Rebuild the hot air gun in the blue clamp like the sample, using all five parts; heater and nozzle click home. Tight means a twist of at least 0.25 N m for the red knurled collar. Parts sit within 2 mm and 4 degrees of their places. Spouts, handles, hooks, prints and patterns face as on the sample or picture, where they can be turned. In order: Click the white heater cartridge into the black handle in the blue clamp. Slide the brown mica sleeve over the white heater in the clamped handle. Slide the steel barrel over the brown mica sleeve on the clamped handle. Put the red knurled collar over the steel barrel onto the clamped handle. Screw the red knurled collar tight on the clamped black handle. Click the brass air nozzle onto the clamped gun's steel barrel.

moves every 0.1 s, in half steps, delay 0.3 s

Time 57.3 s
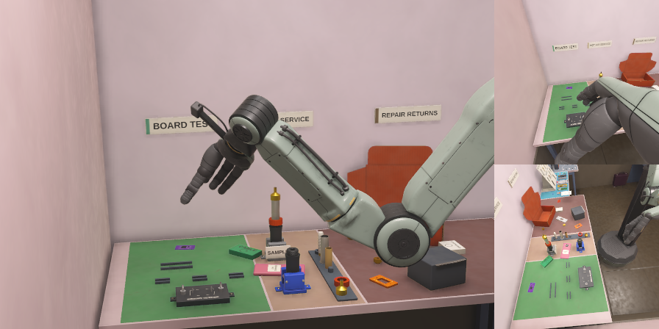C514 R470597582441579517529500596115t519487648i527625649m505626650r484626645e564610539

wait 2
Ri501500500m501500500r500488501
Ri502500500m502500500r500451492
Ri503500500m502500500r502430465
Rm502500500r503442438
Rr503474446
hold
Rr500500492
Ri500499500
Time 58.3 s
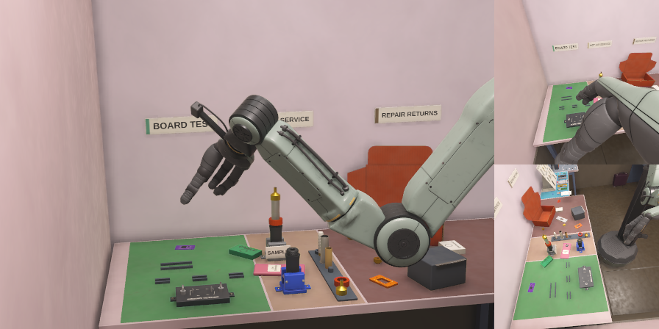C514 R470597582441579517529500596115t519487647i530625649m508626650r486549596e564610539

R502502507500498497500t500504501i500494501m500496500
R506506517501496496500t500507501i500491501m500493500
R515514536503492491500t500509501i500489500m500490500
R522520558504486484500t500510500i500490500m500490500
R528522574502480480500t500510500i500490500m500489500
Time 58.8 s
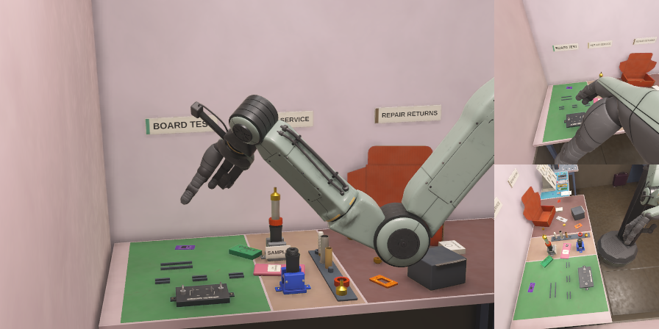C514 R470598583442580517527500596113t520489648i530620650m508623650r486548580e565610540

R536522587502478477500t500511500i500490500m500489500
R540516594505478477500t500511500i500489500m500489500
R543506594504478479500t500511500i500490500m500490500
R546494591502478480500t500511500i500490500m500490500
R547484590504478482500t500510500i500489500m500489500
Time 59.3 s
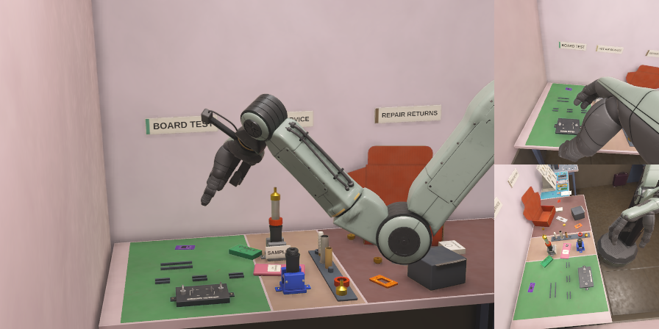C514 R478603602454588511510493599079t520506649i530603650m508606650r486548580e570612551

R547476587504478484500t500510500i500489500m500489500
R547466587504480484500t500509500i500489500m500489500
R548460582504482487500t500509500i500495500m500489500
R548456577504484490500t500510500i500495500m500495500
R550454575504484490500t500503500m500496500
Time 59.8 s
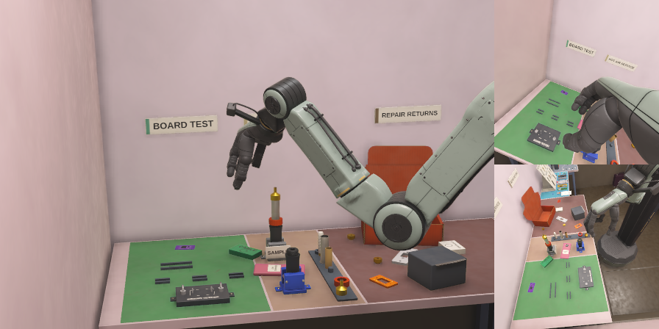C514 R492600627469595505487491599046t520522649i530586650m508589650r486548580e571609567

R551452577504484490500t500504500
R553454578505484491500t500503499i500498499m500497499r500500499
R555458578507484493500t500509498i500496499m500495499r500500497
R558468578507486493500t500501500i500501500m501500500r500501500
R561480578506486494500m500501501r500500501
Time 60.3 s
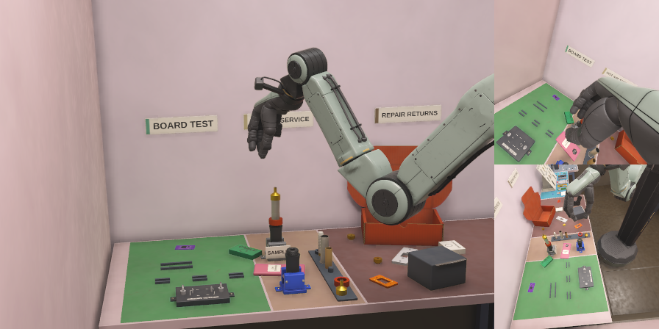C514 R506588649478598504470489595029t520531649i530579650m508580650r486548580e573602584

R560498577507488496500
R561520575510490496500m500501500
R559542568508490497500
R554560560508492497500
R548574551508494497500
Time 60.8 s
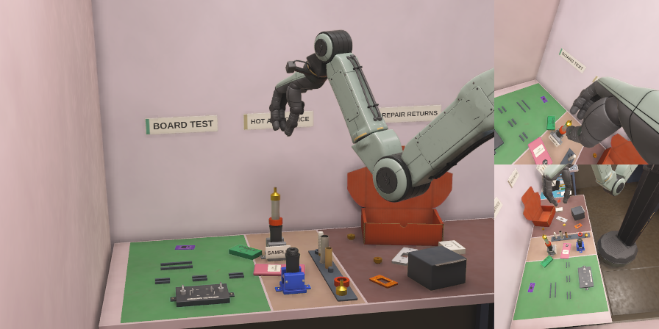C514 R523583671484598508456486589026t520534649i530579650m508579650r487548580e582598597

R541582544508494500500
R536588537508496500500
R533590535507498498500
R529594530506498500500
R527596526506498500500
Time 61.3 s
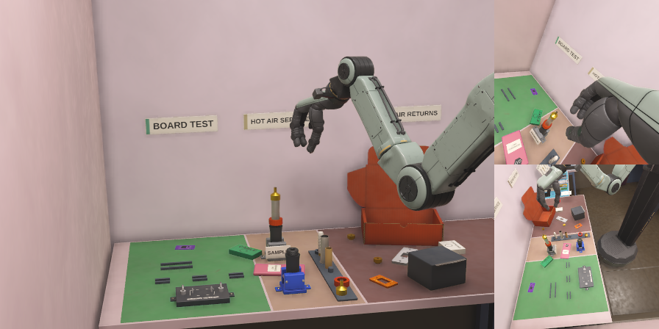C514 R537602686485598513449481584026t520534649i530579650m508579650r487548580e595606594

R526594522507498498500
R520586519
R517572517503500500500
R512556511503500500500
R507544507503500500500
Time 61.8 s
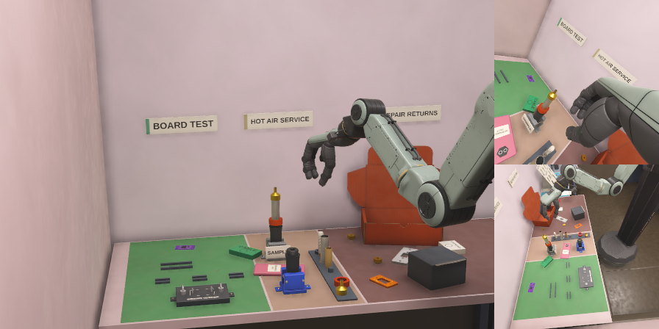C514 R545628694486597518447478582026t520534649i530579650m508579650r487548580e603612588

R507534507503500500500
R506524506
hold
hold
hold
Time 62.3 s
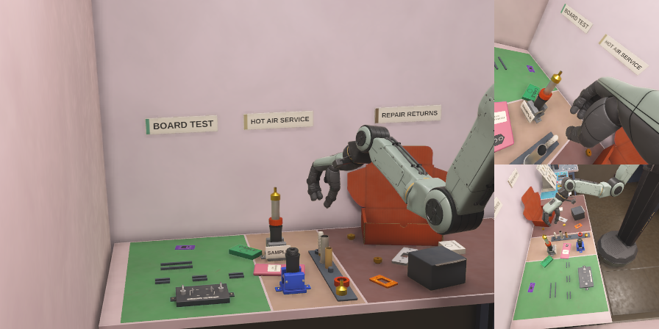C514 R548641697486597520447476581026t520534649i530579650m508579650r487548580e605614586

hold
R500504500499496499500
R500508503497492497500
R499514507496484496500
R496520510494478494500
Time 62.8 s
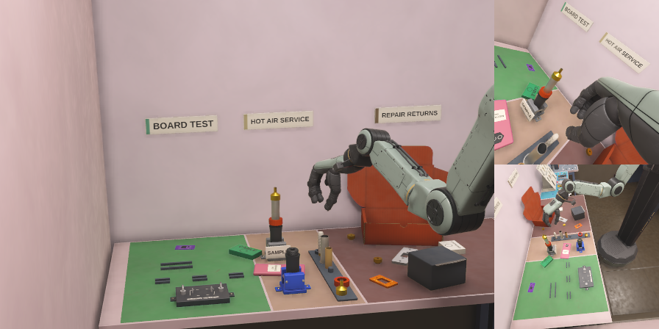C514 R548642697487597519446477581026t520534649i530579650m508579650r487548580e605614586

R495522511491474492500
R496526510490470490500
R497526509490468490500
R497524506491468489500
R497522506493470490500
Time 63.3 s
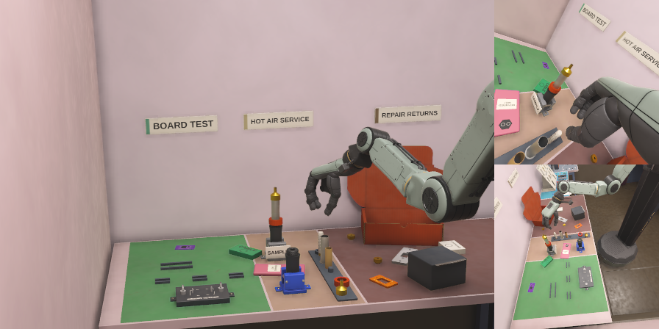C514 R547648699490599510428486568026t520534649i530579650m508579650r487548580e604608595

R499522504493474490500
R499520501494478492500
R499518501497482494500
R500516500498490496500
R500514500500496497500
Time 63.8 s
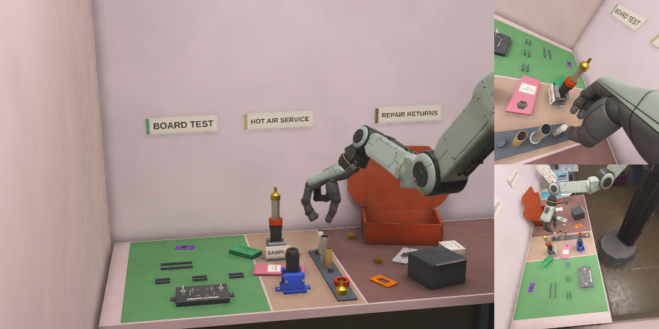C514 R547655700498600501411498546026t520534649i530579650m508579650r487548580e602597608

hold
R500502500
hold
hold
R500510500
R499520499
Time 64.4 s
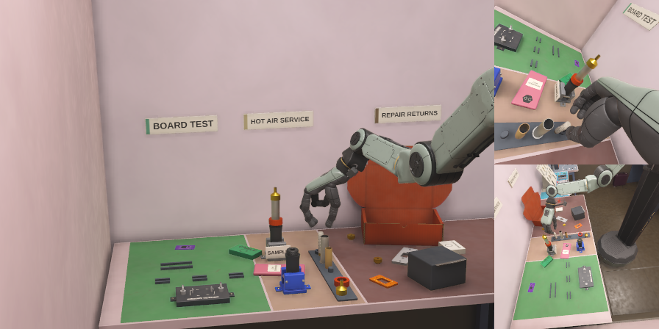C514 R547658700500600501409500542026t520534649i530579650m508579650r487548580e601594610

R499528499499500501500
R500532500
R503532500
R501528499t500502500i500498500m500498500
R500522500t500505500i500495500m500495500
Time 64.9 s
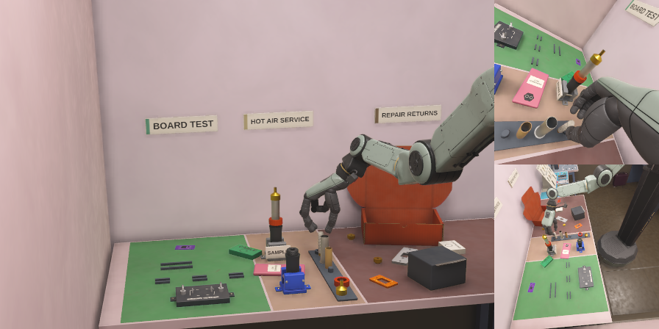C514 R547664700500600500409500542026t520534649i530579650m508579650r487548580e601593611

R500516500
R500508500t500504500i500495500m500495500
Rt500504500i500495500m500495500
Rt500504500i500495500m500495500
Rt500504500i500495500m500495500
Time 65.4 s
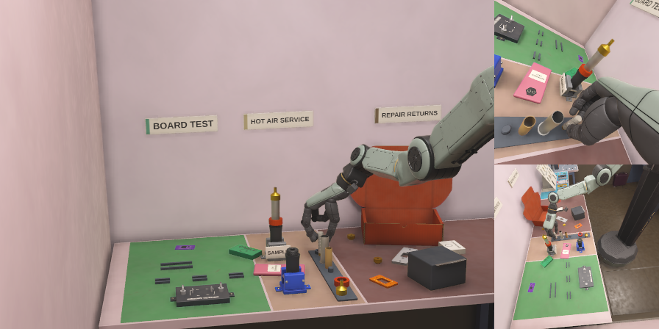C514 R547669700500600500409500542016t520538649i530574650m508574650r487548580e600592612

Rt500504500i500495500m500495500
Rt499500500i500495500m500500499
hold
Rt500508498i500498499m500496499r500500499
Rt501513496i499497498m499493498r500500496
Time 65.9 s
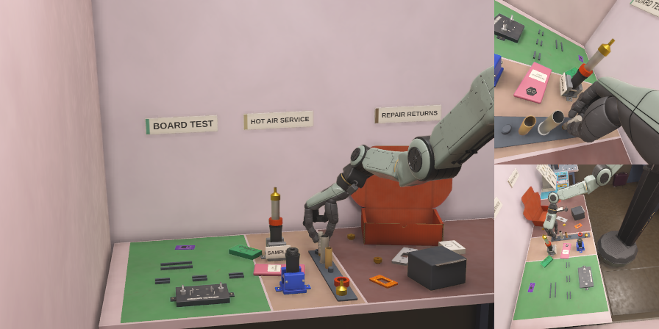C514 R547669700500600500409500542008t520541649i531567651m508569650r487548580e600592612

hold
R500498500t502512496i499495498r500500496
R500490500r500500497
R500478500t501510497r500500497
R499462499m500493497r500501497
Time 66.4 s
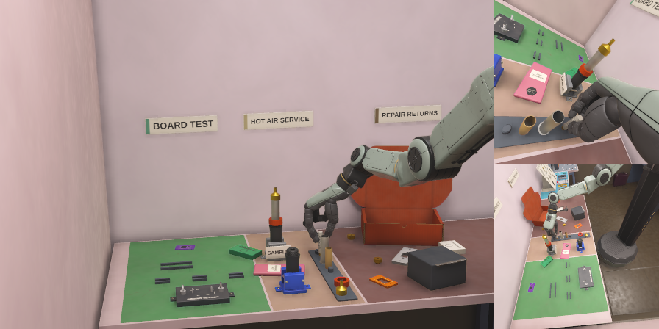C514 R547669700500600500409500542005t520543648i531567650m508568650r487548576e601592612

R497448497r500501497
R494434489t500511497r500501497
R491424478t501513496i498493498m500492497r500501497
R482422464t501515495i498493497m499491496r500501497
R476428450r500501498
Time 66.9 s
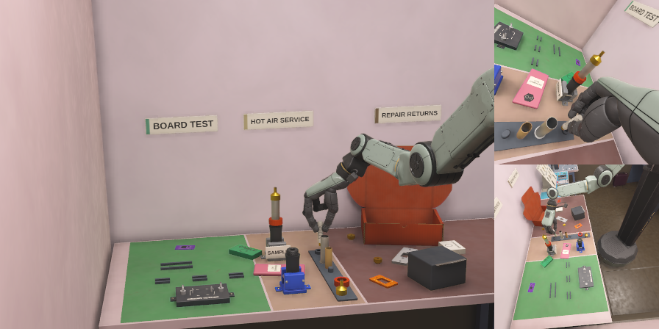C514 R546657699500600500409500542005t520543648i531567650m508568650r487549571e601596608

R470434438r500502499
R466442429m500492496
R460452420
R460462415
R458472410
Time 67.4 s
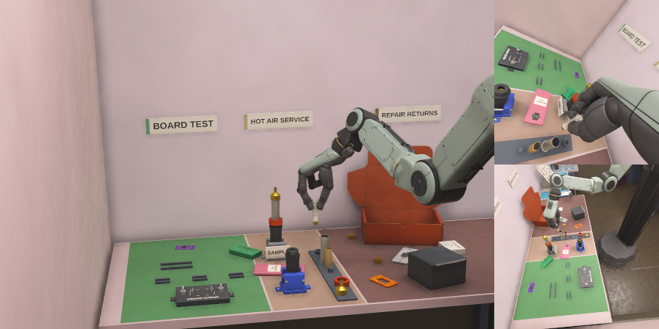C514 R540638685500600501409499542004t520544648i530567650m508568650r486552568e599604598

R456482408
R457494412
R460506417
R469518434
R478528454
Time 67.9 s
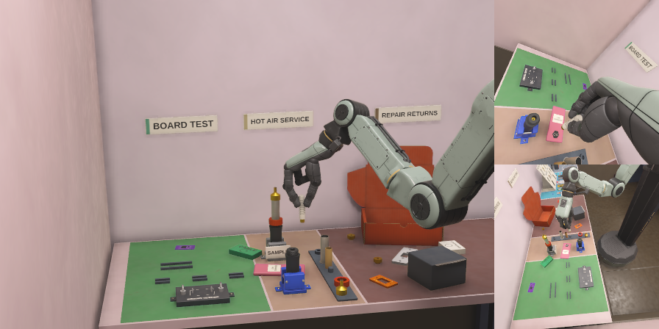C514 R528631660500600501409499542004t520543648i530567650m508568650r486552568e596612585

R488530475
R497526492
R500516500
hold
hold
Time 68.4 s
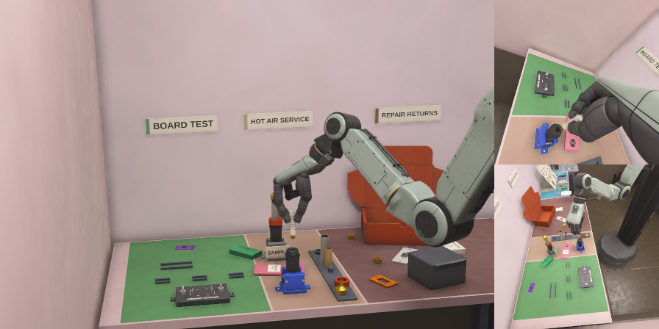C514 R523638649500600500409500542004t520543648i530567650m508568650r486552568e596617576

R500504494503500500500
R500512492507500501500
R500518492509500503500
R501520493509500503500
R501518496
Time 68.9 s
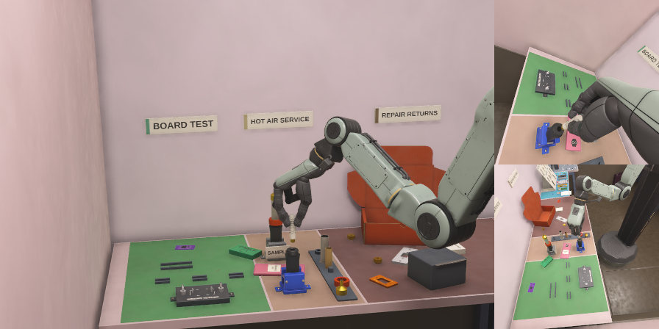C514 R523640648500600502409499542004t520543648i530567650m508568650r486552568e597618574

R500516500t500514495i499493498m499491495
R500514503
R500512500
hold
R501508499
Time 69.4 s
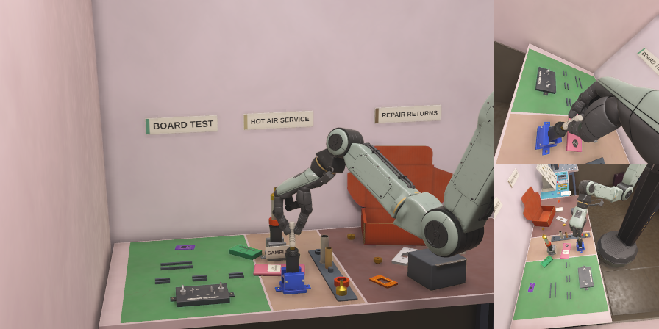C514 R523644648498600506409496542004t520543648i530566650m508567649r486552568e599620571

hold
hold
R501514501t500518494i499493497m500490495
R503520500t500519494i498492497
R503524500
R503528500
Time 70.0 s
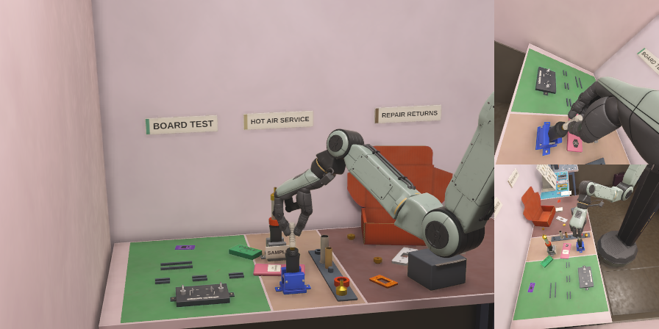C514 R523644648498600507409495542004t520543648i531566650m508567649r486552568e599620570

R503532500
R503536500t502520493i499491497m499491497
hold
hold
R501528499
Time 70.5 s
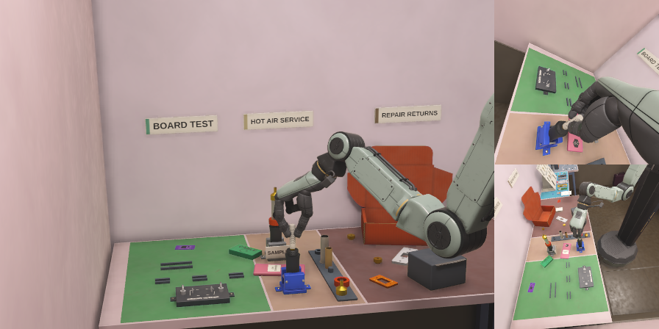C514 R523646648497600507409495542004t520543648i530566649m508567649r486552568e600620570

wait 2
R501524499
R501520499
R501512499
R501506499t501515496i498494498m500493497
R501502499t500505499i499498499m500497499
